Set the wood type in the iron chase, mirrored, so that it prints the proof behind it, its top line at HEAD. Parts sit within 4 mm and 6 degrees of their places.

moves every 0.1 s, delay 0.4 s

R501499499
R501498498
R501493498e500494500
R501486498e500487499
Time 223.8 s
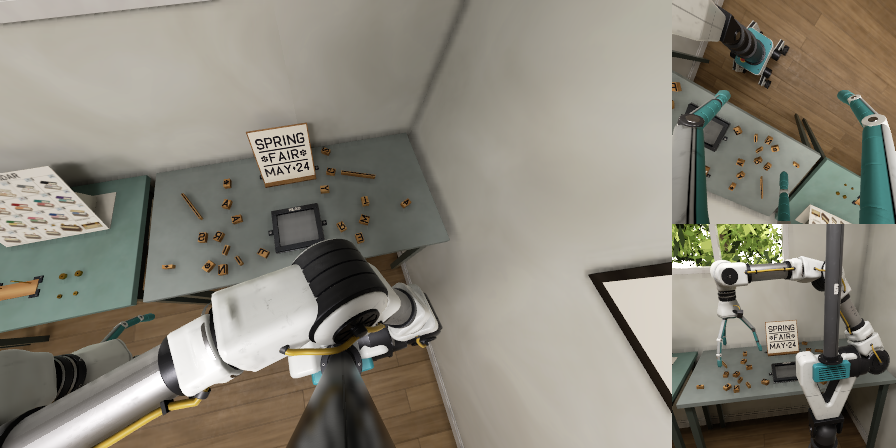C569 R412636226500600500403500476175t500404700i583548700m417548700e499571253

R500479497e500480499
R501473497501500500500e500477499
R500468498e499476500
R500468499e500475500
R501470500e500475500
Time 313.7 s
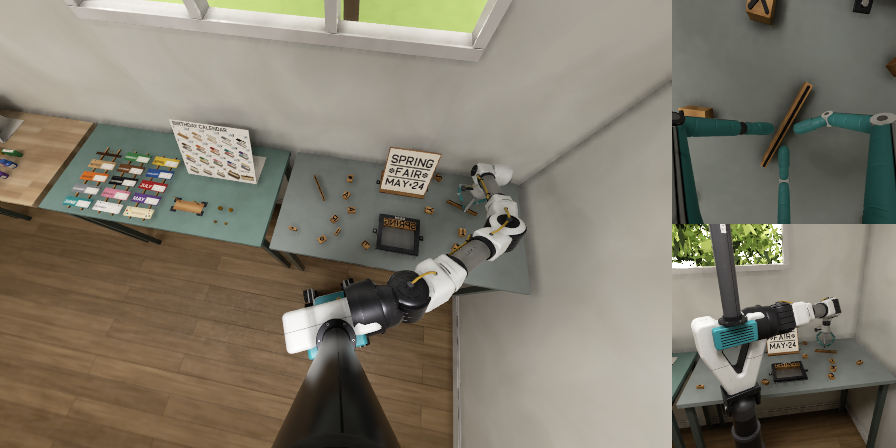C569 R666774380499600500553501585030t500479667i518510667m481511667e623666305

hold
hold
R498497498500499500500
hold
hold
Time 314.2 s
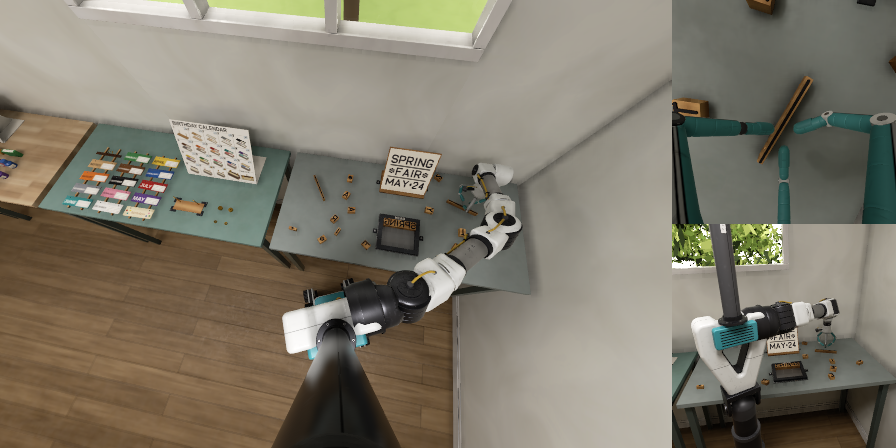C569 R668774380500600500552500585030t500479667i518510667m481511667e622667305

hold
R499506497501499500500
R500515497501498500500
R500520498
R499519498
R498514498
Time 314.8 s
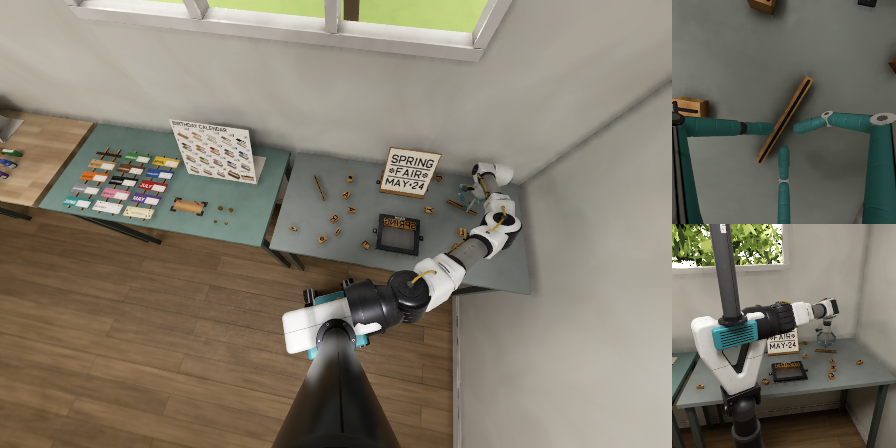C569 R668774380500600500551500586030t500479667i518510667m481511667e622667306

R497508497t500503500i498499500m502499500
R497502497t500508500i493496500m507496500
R497500496t500501500i499500500m501499500
Rt500503498i496498498m504498498
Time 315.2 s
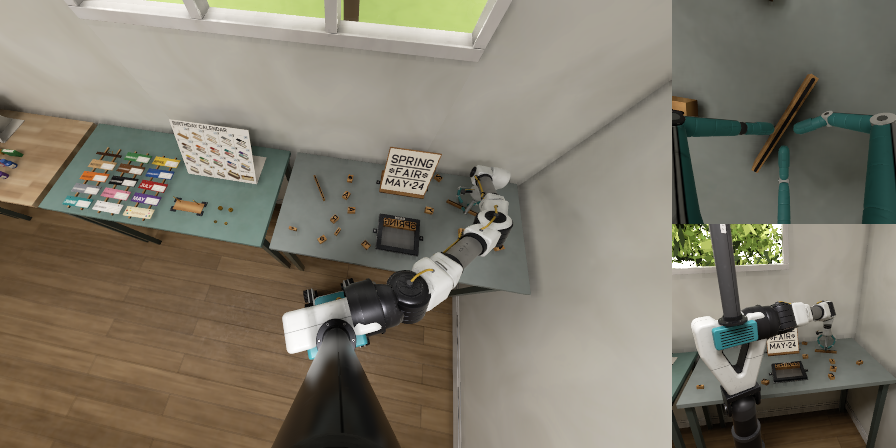C569 R668782381499600500550500587030t500479667i518510667m481511667e618672310

Rt500504498i495497498m505497498
Ri494497498
Rm503498499
Rt500504498i498498499m502498499
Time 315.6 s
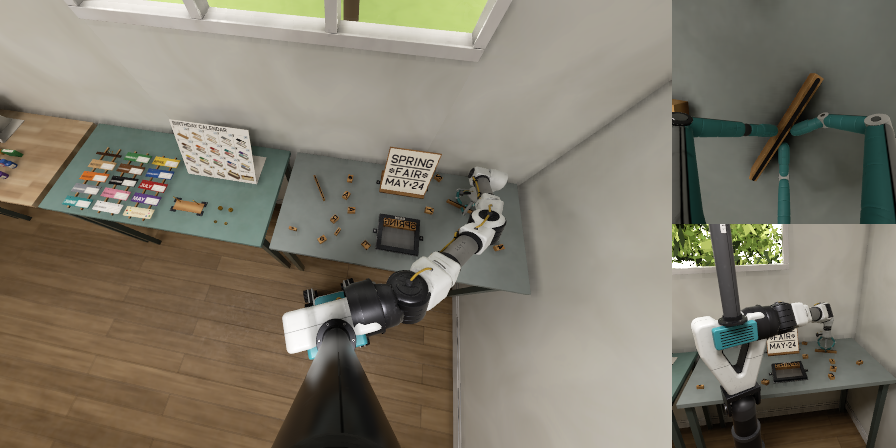C569 R669784381500600500550500587022t500483667i515509667m485509667e617674311

hold
Ri499497499
R496495497t500504499m502497499
R496492497
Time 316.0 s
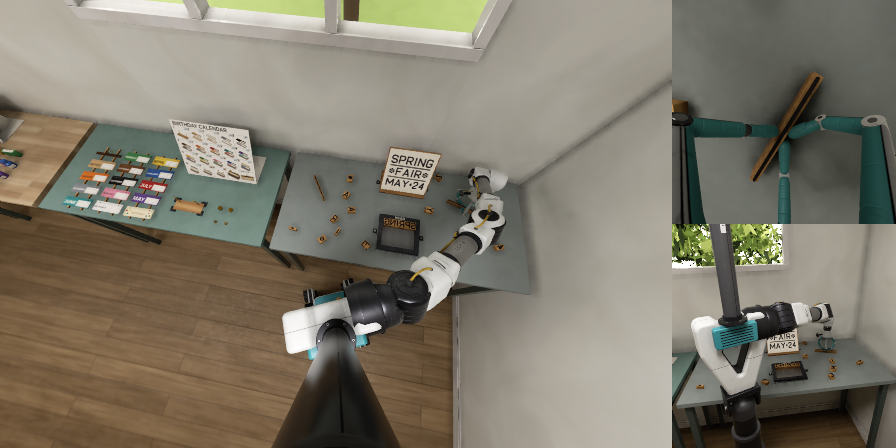C569 R669784381500600500550500587014t500486666i510507666m489507666e617674311

R497486497
R497479496
R495473496500497499500
R490469494500491500500
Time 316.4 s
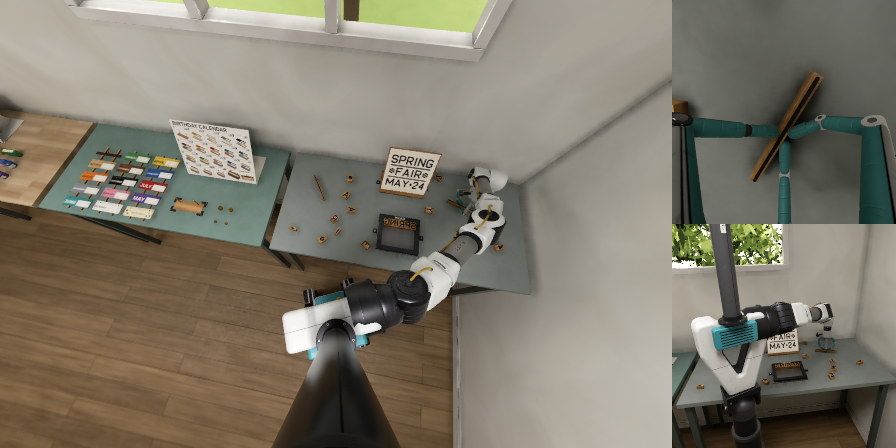C569 R668784381500600500550500587013t500486667i510507666m489507666e618673310

R482471491500483500500
R473474487500473500500
R464481483501463500500
R456488480501454500500
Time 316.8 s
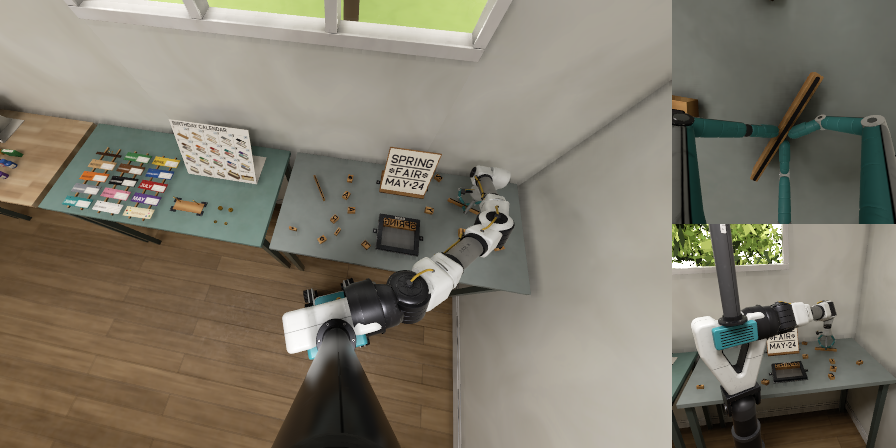C569 R668777380500600500548500588013t500486667i510507666m490507666e623667305

R451495478500449500500
R449498478500446501500
R449499478500445501500t500504498i500497500m501497499
R449498478500445501500
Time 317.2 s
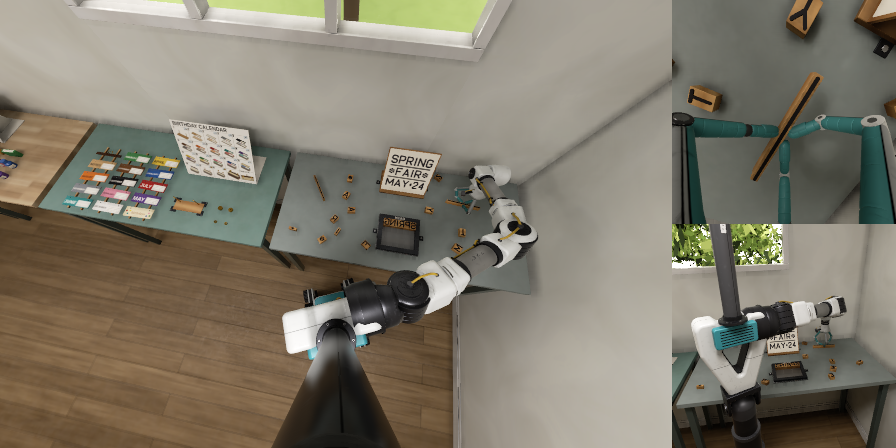C569 R658769376501600501514499599013t500486667i510507666m490507666e630660292

R449498478500445501500
R449498478500446501500
R449499478500446501500
R449499477500445501500
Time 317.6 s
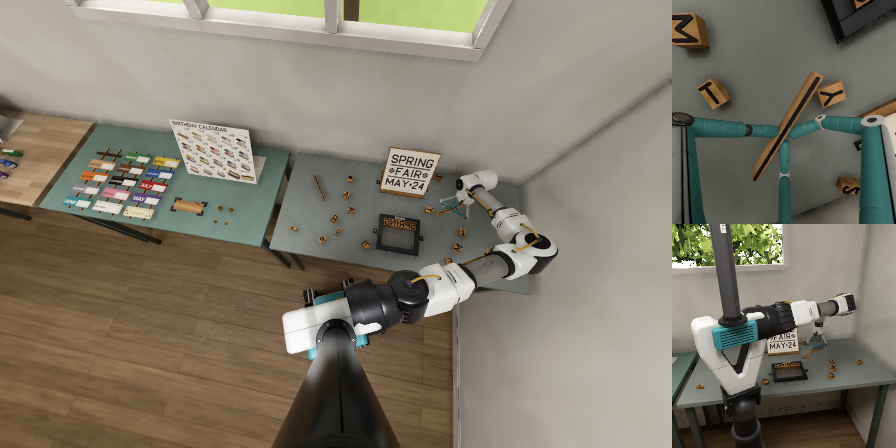C569 R641769369500600501450499587013t500486667i510507666m490507666e634656283

R449499478500445501500
R450498478500445501500
R449498478500445501500
R449498478499445501500
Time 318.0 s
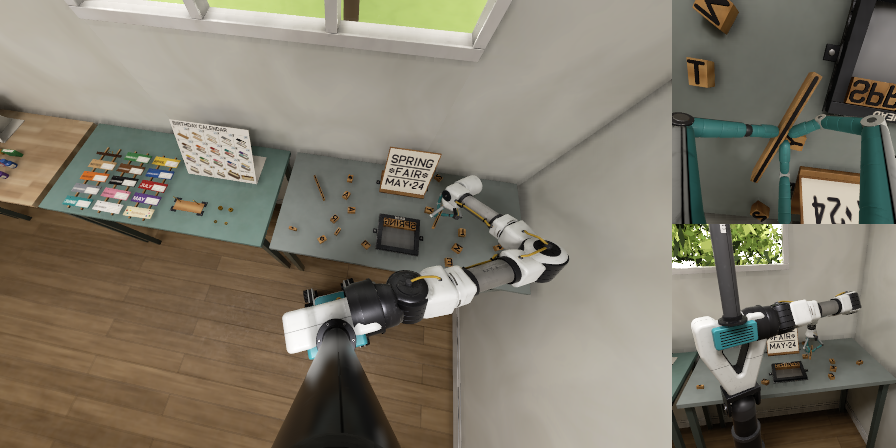C569 R623769362499600501407499536013t500486667i511507666m490507666e635653278

R449499478499446501500
R449500479499446501500
R451504480500448501500m500496499
R456509481500452501500
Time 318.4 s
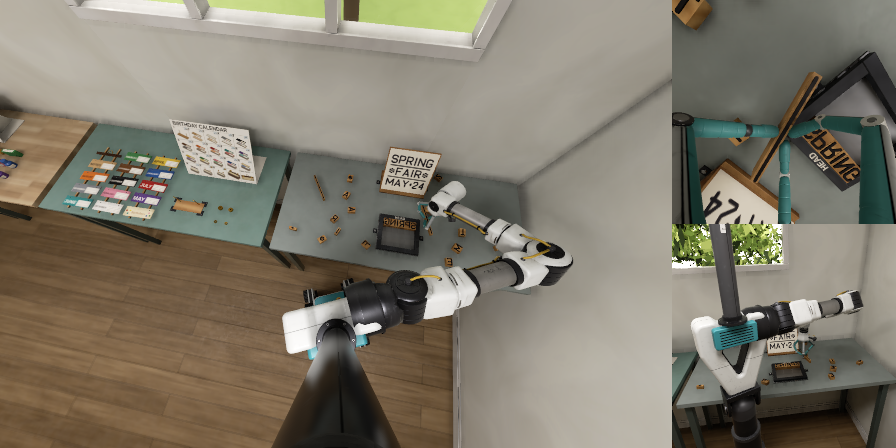C569 R605769354498600500405498469013t500486667i511507666m490507666e635652278

R463512484499460501500
R470512486499469501500i497498498m502498498
R479509490500478501500
R487505493500486500500
